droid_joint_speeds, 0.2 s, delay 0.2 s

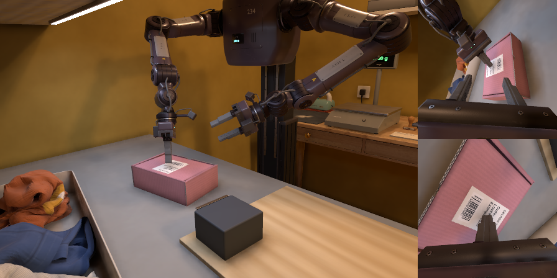R joints 87 9 -125 73 -36 -1 20, 563 16 105, 23 25 -94, 63 70 34, 0. L joints 30 73 -85 121 18 -4 -13, 435 126 193, 66 -64 -39, -57 -8 -82, 60. Torso joints 862. Base. Camera 1088 758 442, -66 -69 -29, -71 70 -4

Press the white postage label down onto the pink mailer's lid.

[-0.04, 0.02, 0.06, -0.02, -0.04, -0.02, -0.05, 1.00, -0.04, 0.61, 0.02, -0.03, 0.07, 0.59, 0.24, 0.45, 0.002, 0.000, 0.000, 0.00]
